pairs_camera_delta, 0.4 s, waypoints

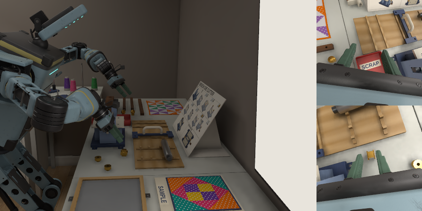R -165 141 1251, 57 78 24, 4 27 -96, 32. L -182 -68 1684, 65 76 -3, -33 25 -91, 61. Base. Camera 554, 2 -96 -26

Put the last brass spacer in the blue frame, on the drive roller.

R: position x=+12 y=+52 z=+14 rotation rx=+0.0 ry=+0.9 rz=+0.2 | L: position x=+0 y=+0 z=+0 | base forward=+0 left=+0 turn_left=+0.0
